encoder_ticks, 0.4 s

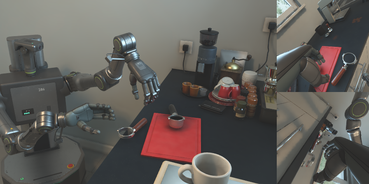R joints 77 -5 66 69 -54 -120, 809 227 55, 80 60 1, -60 80 10, 93, tips 18 0 148, 25 113 150, 5 110 149, -15 111 145, -33 112 128. L joints 103 35 38 8 -106 5, 821 390 150, 2 8 -100, -96 -26 -4, 46, tips 18 -24 148, 25 -88 149, 5 -87 149, -15 -88 145, -33 -90 130. Torso joints 319. Camera 1728 -57 657, -82 39 -43, 42 91 2
2923,1994,2793,2828,1431,688,93,18,0,148,25,113,150,5,110,149,-15,111,145,-33,112,128,3225,2445,2479,2137,845,2110,46,18,-24,148,25,-88,149,5,-87,149,-15,-88,145,-33,-90,130,319

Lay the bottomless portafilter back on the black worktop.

2907,2012,2854,2818,1401,733,92,18,1,148,25,112,150,5,111,149,-15,112,145,-33,112,128,3225,2445,2479,2137,846,2110,46,18,-24,148,25,-88,149,5,-87,149,-15,-88,145,-33,-90,130,319
